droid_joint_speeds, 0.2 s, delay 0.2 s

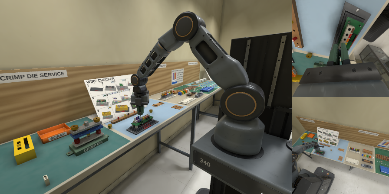R joints 81 31 102 -1 46 63, 130 -459 85, -1 -1 -100, -60 80 0, 8. Torso joints 467. Base. Camera 572 111 366, -63 -74 -26, -76 65 -3

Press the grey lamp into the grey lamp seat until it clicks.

[0.00, 0.12, -0.01, 0.00, -0.10, 0.00, 1.00, 0.000, 0.000, 0.000, 0.00]
